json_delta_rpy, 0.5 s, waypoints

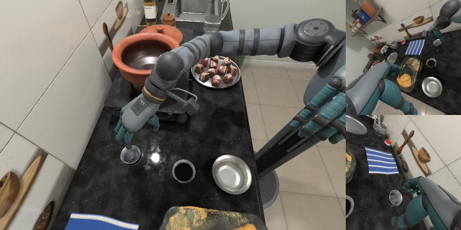R 567 -312 208, 4 -2 -100, 100 -3 4, 78, tips 15 0 124, 21 93 126, 4 94 126, -13 94 122, -27 92 108. L 318 -59 398, 0 0 -100, -100 0 0, 96, tips 15 12 123, 21 -106 124, 4 -106 125, -13 -107 122, -28 -104 102. Camera 640 -78 648, -35 -44 -82, -78 62 0

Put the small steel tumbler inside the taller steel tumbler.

{"right": {"position": {"x": -7.5, "y": 3.4, "z": 6.0}, "rotation": {"roll": 0.2, "pitch": 0.2, "yaw": 0.1}, "grip": 0.82, "thumb": {"thumb_x": 0.2, "thumb_y": -0.5, "thumb_z": -0.1}, "index": {"index_x": -0.1, "index_y": -0.7, "index_z": 0.0}, "middle": {"middle_x": 0.1, "middle_y": 0.2, "middle_z": 0.0}, "ring": {"ring_x": 0.0, "ring_y": -0.5, "ring_z": -0.1}, "little": {"little_x": -0.6, "little_y": 2.8, "little_z": -1.2}}, "left": {"position": {"x": 0.9, "y": 0.1, "z": -0.1}, "rotation": {"roll": -0.1, "pitch": -0.1, "yaw": 0.0}}}
